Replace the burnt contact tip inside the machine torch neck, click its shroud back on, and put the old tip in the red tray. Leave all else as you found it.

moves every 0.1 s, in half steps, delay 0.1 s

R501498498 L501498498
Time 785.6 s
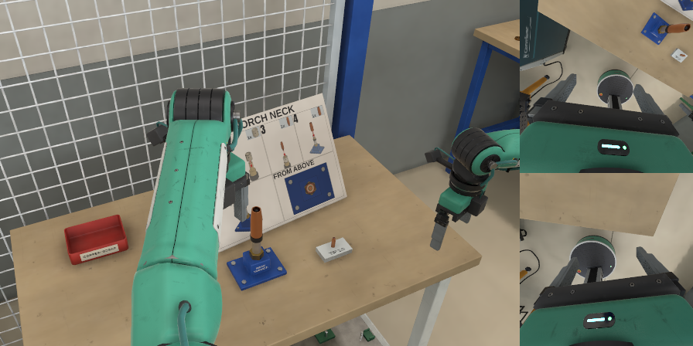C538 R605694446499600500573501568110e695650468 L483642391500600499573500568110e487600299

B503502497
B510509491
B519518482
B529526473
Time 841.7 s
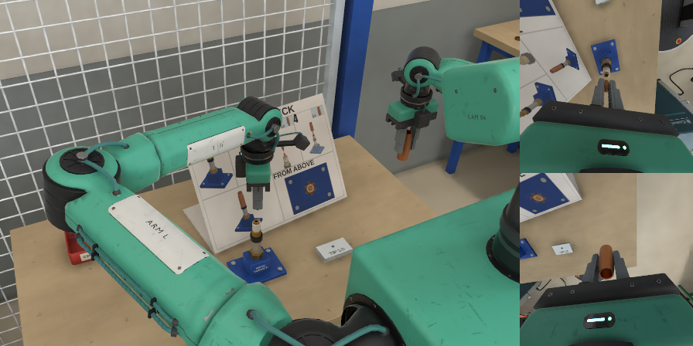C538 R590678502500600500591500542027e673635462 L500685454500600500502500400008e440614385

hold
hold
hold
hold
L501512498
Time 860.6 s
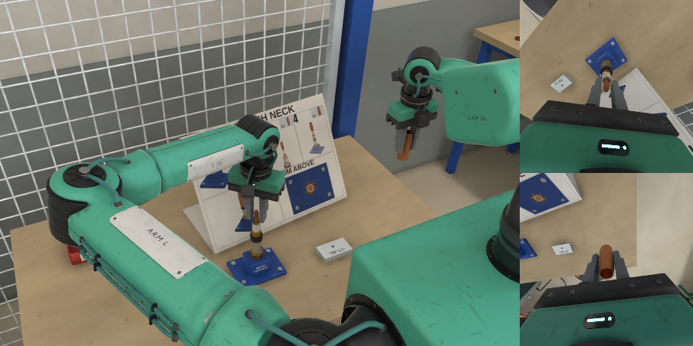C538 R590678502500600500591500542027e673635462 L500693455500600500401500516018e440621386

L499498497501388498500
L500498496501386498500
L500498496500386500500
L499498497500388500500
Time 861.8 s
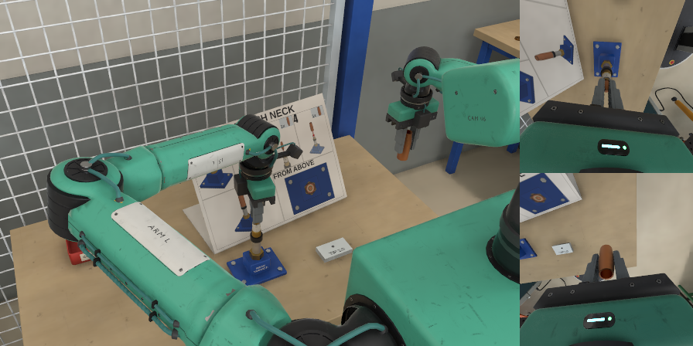C538 R590678502500600500591500542027e673636462 L500693455500600500526500403008e440619386

L501498498502610501500e503500503
L499498497502614501500
L499498497502614501500
L499498497502612501500
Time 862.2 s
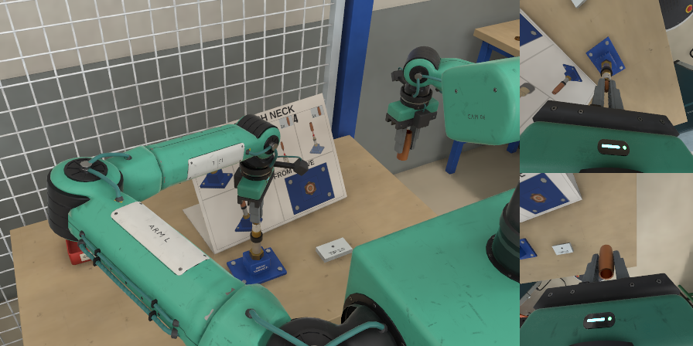C538 R590678502500600500591500542027e673635462 L500693454500600500450500413008e440619386

L501498498502614501500
L501498498502614501500
L501498498502614501500
L501498498500614500500e503504503
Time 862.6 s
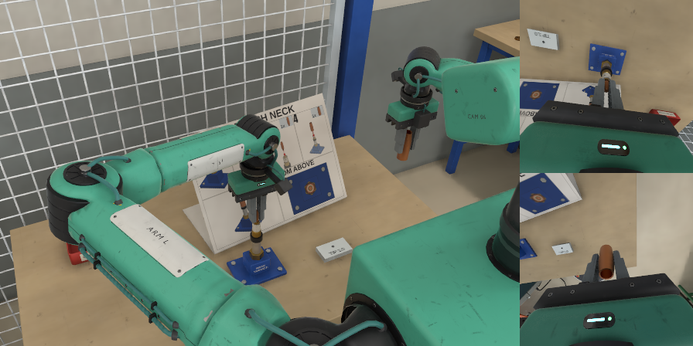C538 R590678502500600500591500542027e673635462 L500693454500600500403500477008e440620386

L501498498500612500500
L501498498502612501500
L501498498502614501500
L501498498500614500500e503504503
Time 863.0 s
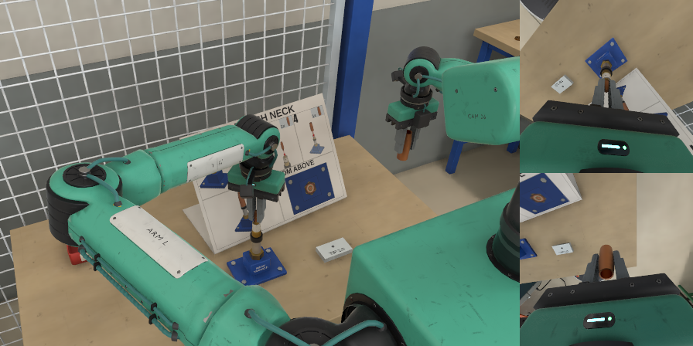C538 R590678502500600500591500542027e673635462 L500693454500600500417500555008e440621386

L501498498500614500500
L501498498502612501500
L501498498502612501500
L501498498502614501500e503502503
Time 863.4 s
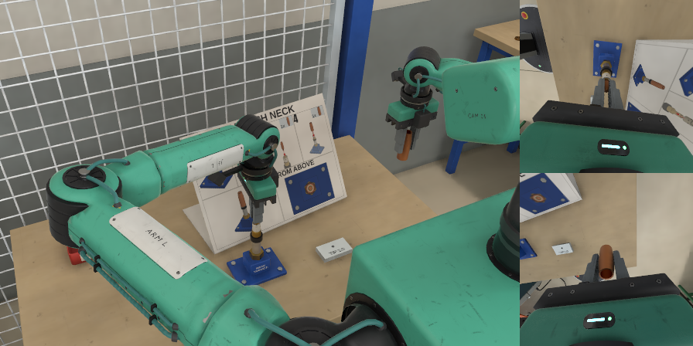C538 R590678502500600500591500542027e673635462 L500693455500600500484500599008e439622386

L501498498502614501500
L501498498502614501500
L501498498502614501500
L501498498502612501500
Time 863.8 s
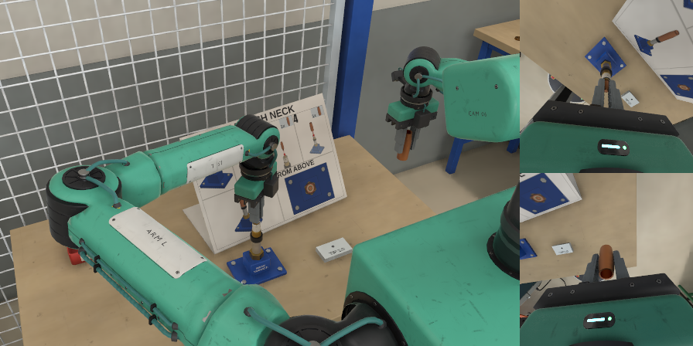C538 R590678502500600500591500542027e673635462 L500693455500600500562500579008e439622386

L501498498502612501500e505498504
L501498498502614501500
L501498498502614501500
L501498498502606501500
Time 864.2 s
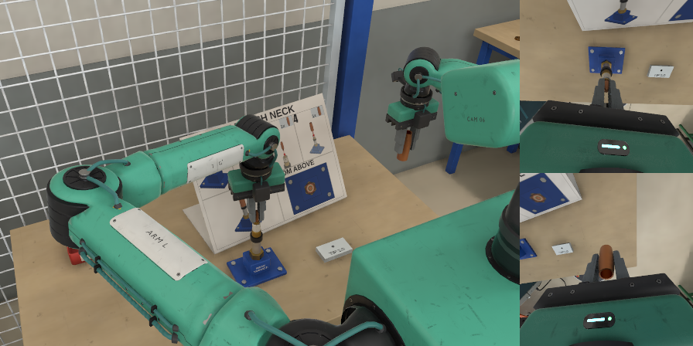C538 R590678502500600500591500542027e673636462 L500693455500600500600500509008e440622386

L501498498502568501500
L501498498500526500500
hold
hold
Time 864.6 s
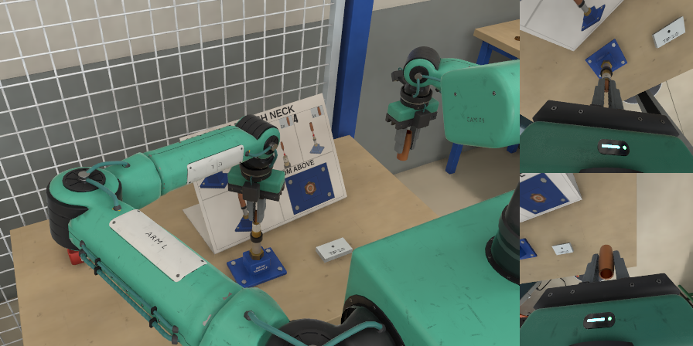C538 R590678502500600500591500542027e673636462 L500693455500600499595500469008e440623386

hold
L501498498502498501511
L501498498502492501500
L499498497500456500500
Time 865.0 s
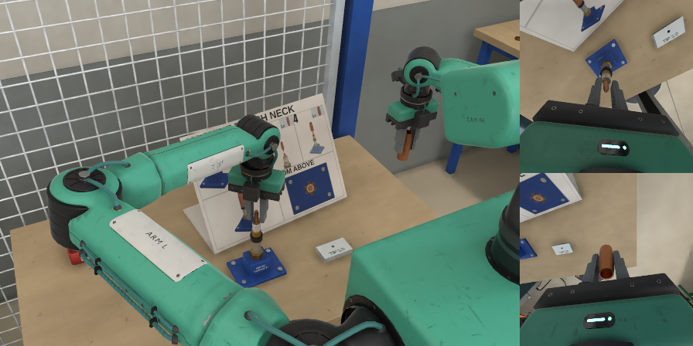C538 R590678502500600500591500542027e673636462 L500693455500600500596500470019e440622386

L497498497501416498500
L497498497501396498500e500494500
L499498497501392498500
L499498497500392500500
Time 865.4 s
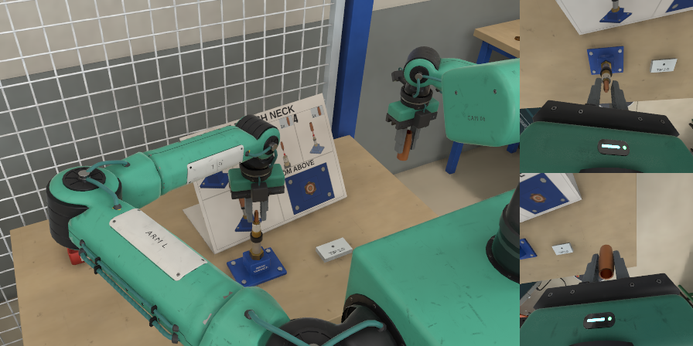C538 R590678502500600500591500542027e673635462 L500693455500600500593500537019e440621386

L500500496500392500500
L499498497501392498500
L499498497501392498500
L499500497501392498500e503500503
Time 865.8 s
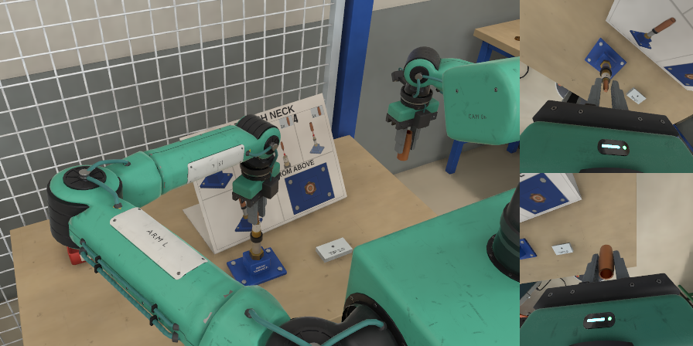C538 R590678502500600500591500542026e673635462 L500693455500600500540500592019e439622386

L499498497501392498500
L499498497500392500500
L500500496500392500500
L500498496501394498500e505494504
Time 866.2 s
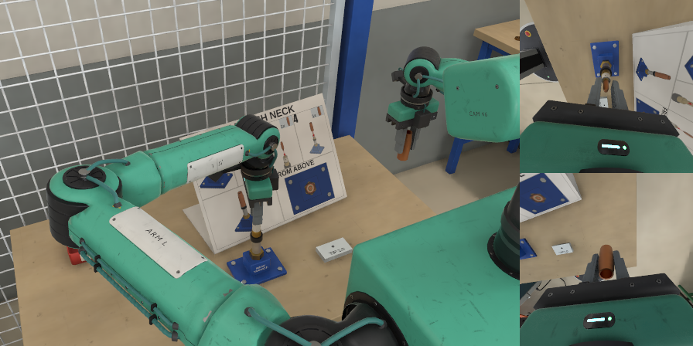C538 R590678502500600500591500542026e673635462 L500694455500600500464500593019e440622386

L499498497501394498500
L499496497500392500500
L500498496500392500500
L499498497500392500500
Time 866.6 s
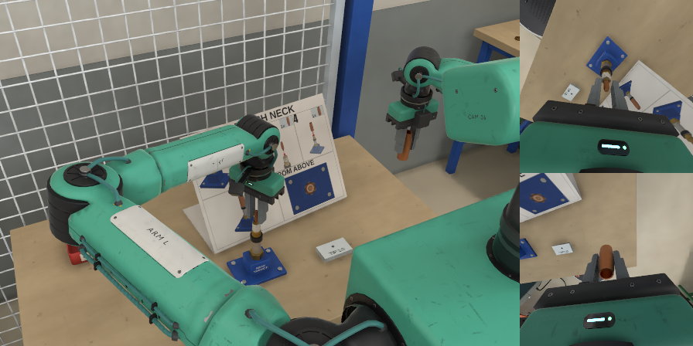C538 R590678502500600500591500542026e673635462 L500693455500600500409500541019e440620386

L499500497501392498500
L499498497501392498500e500496500
L500498496500392500500
L500498496500392500500
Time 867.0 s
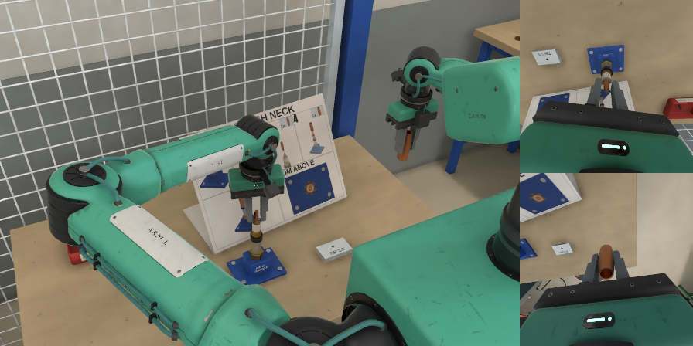C538 R590678502500600500591500542026e673635462 L500693455500600500406500465019e440620386

L499500497500392500500
L499498497501392498500
L499498497501392498500e505494504
L499498497500392500500
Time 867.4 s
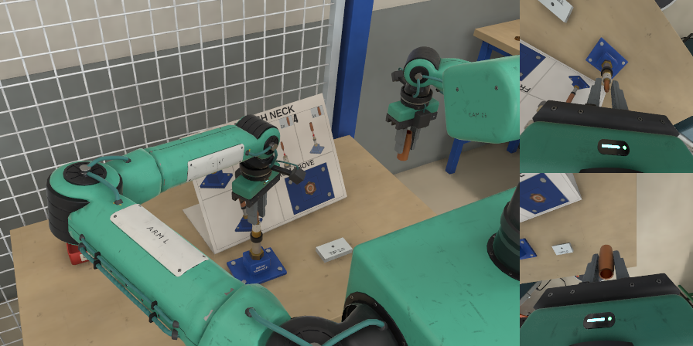C538 R590678502500600500591500542026e673635462 L500694455501600500459500409019e440619386

L499498497500394500500
L499498497500394500500
L499498497501400498481
L499498497501436498500
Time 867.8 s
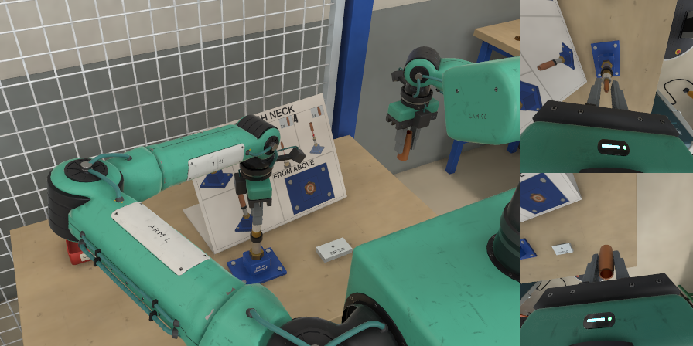C538 R590678502500600500591500542026e673635462 L500694455500600500532500405013e440619386

L499498497500482500500
L499498497500542500500
L499498497500588500500
L499498497502610501500e503502503
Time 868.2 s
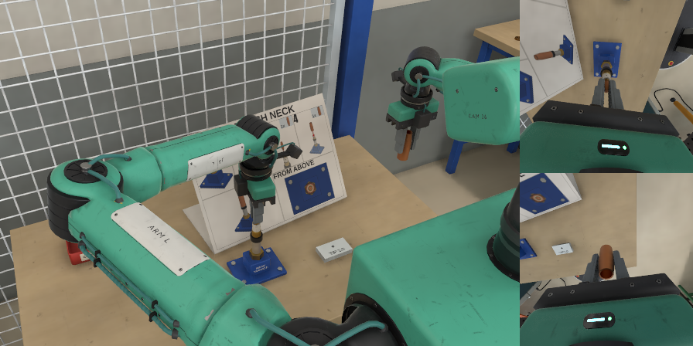C538 R590678502500600500591500542026e673635462 L500694455501600500512500401008e440619386

L499498497502614501500
L499498497502614501500
L499498497501616503500
L498498499501614503500
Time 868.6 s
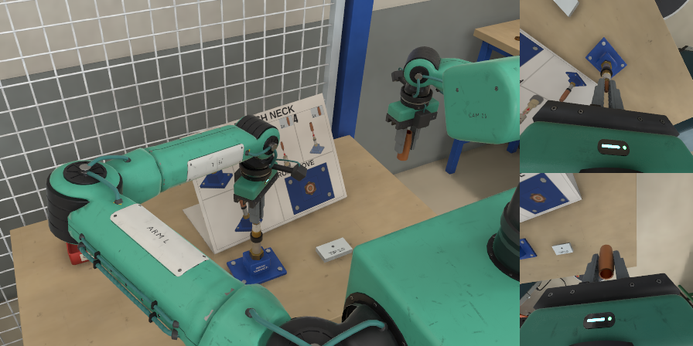C538 R590678502500600500591500542026e673635462 L500694454500600500435500424008e440620386

L498498499502614501500
L498498499502614501500e500502500
L498498499502614501500
L498498499502614501500
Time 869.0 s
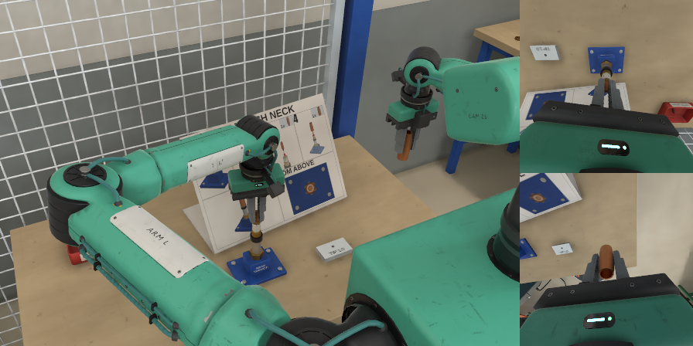C538 R590678502500600500591500542026e673635462 L500694454500600499400500496008e440620386

L498498499502614501500
L498498499502614501500e500500500
L499498497502614501500
L501498498502614501500
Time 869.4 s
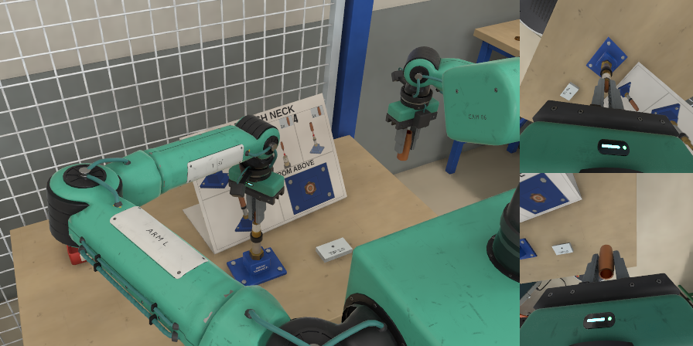C538 R590678502500600500591500542026e673635462 L500694454500600500430500571008e440621386

L501498498502614501500
L501498498502616501500
L501498498500614500500
L499498497500614500500e500500500
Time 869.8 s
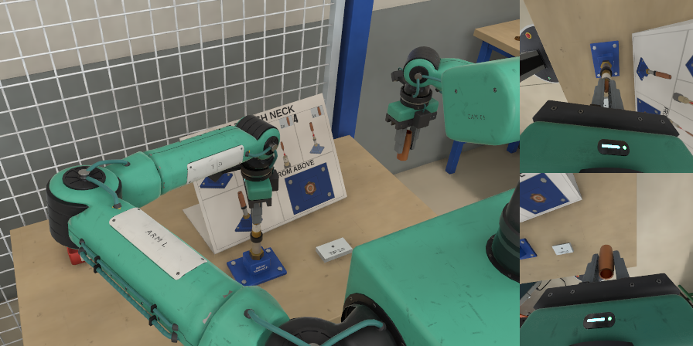C538 R590678502500600500591500542026e673635462 L500694454500600500505500600008e440622386

L499498497502614501500
L499498497502614501500
L499498497500610500500
L499498497500588500500
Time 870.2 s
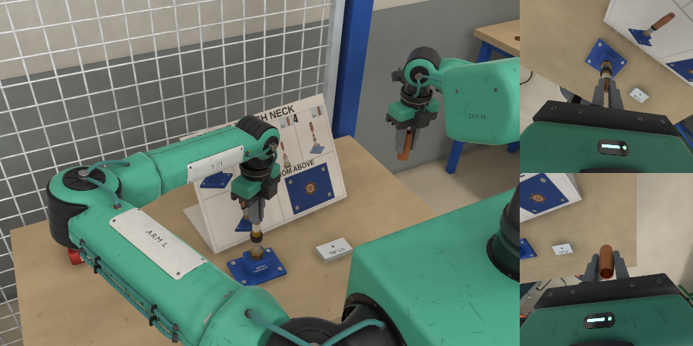C538 R590678502500600500591500542026e673635462 L500694455500600500576500565008e439622385

L499498497502560501500
L499498497502532501500
hold
hold
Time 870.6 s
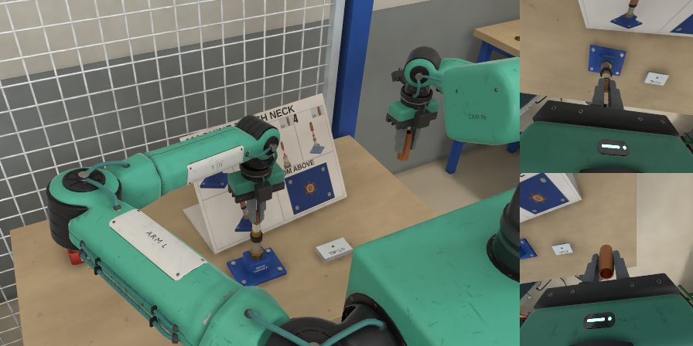C538 R590678502500600500591500542026e673635462 L500694455500600500591500541008e439623385

hold
hold
L500498496500524500500
L500498496500548500500e503498503
L499498497500560500500
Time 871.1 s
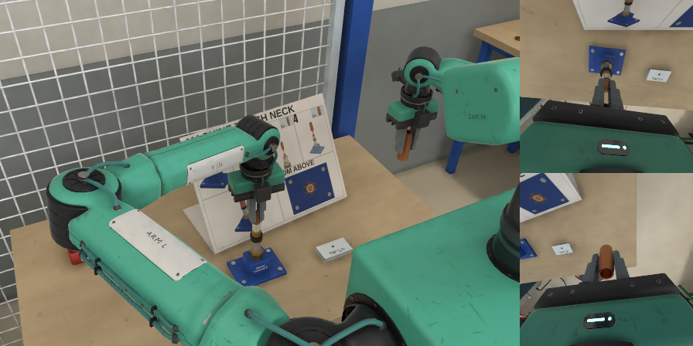C538 R590678502500600500591500542026e673635462 L500694455500600500597500526009e439622385

L499498497500558500500
L499498497500536500500
L499498497500514500500
hold
